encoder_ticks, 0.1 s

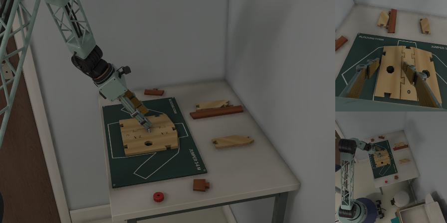R joints -67 45 109 108 -32 132, 506 677 49, 55 0 -83, -1 -100 0, 93. Torso joints 80. Base. Camera 359 -657 903, 15 83 -53, 98 -20 -3
1287,2562,3289,3280,1679,3549,93,80,0,0,2048

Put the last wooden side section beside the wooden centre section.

1287,2560,3290,3281,1679,3547,99,80,0,0,2048
